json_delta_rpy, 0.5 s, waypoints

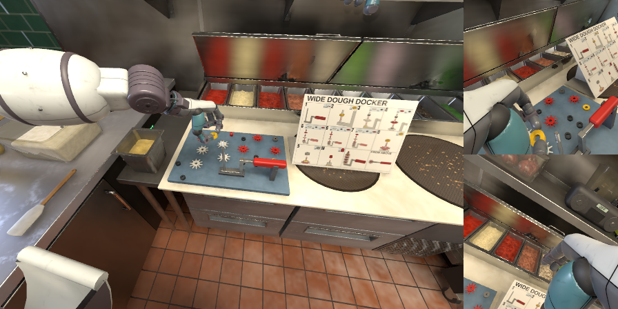R 682 -124 1461, 0 0 -100, 100 0 0, 119, tips 21 -14 152, 30 130 154, 6 130 155. L 566 187 1113, -4 -32 -95, -97 25 -4, 9, tips 24 -36 133, 27 -76 135, 9 -56 79. Base. Head 14 48. Camera 157 20 1500, 65 17 -74, 25 -97 0

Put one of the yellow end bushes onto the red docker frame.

{"right": {"position": {"x": 0.2, "y": -0.5, "z": -0.3}}, "left": {"position": {"x": -9.9, "y": -32.8, "z": -0.1}, "grip": 0.00, "thumb": {"thumb_x": 0.0, "thumb_y": -3.0, "thumb_z": -1.0}, "index": {"index_x": 0.7, "index_y": 4.0, "index_z": -2.0}, "middle": {"middle_x": 0.0, "middle_y": 0.0, "middle_z": 2.0}}, "base": {"forward": 0.0, "left": -0.1, "turn_left": 0.0}, "head": {"pan": 0.0, "tilt": -0.2}}
